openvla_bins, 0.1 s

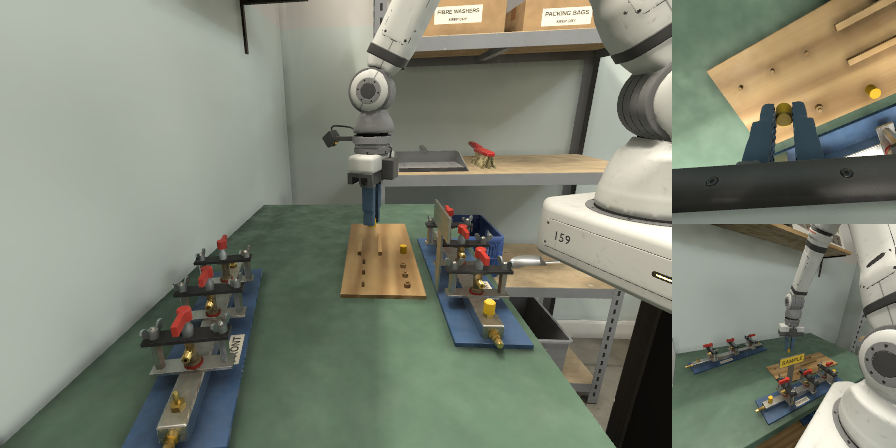R 68 -13 666, 3 95 32, 46 -29 84, 14. Base. Camera 320, -3 -95 -31

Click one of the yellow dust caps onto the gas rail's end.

118 127 113 128 128 128 0 128 128 128
